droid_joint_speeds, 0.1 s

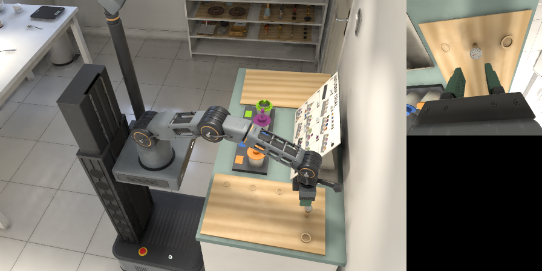R joints 11 59 50 1 69 -17, 675 -116 132, 5 0 -100, 9 -100 0, 42. Torso joints 480. Base. Camera 566 -885 1268, -21 65 -73, 97 23 -8

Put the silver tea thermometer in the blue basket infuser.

[0.03, 0.30, -0.27, 0.00, -0.03, -0.04, 0.56, 0.000, 0.000, 0.000, 0.00]
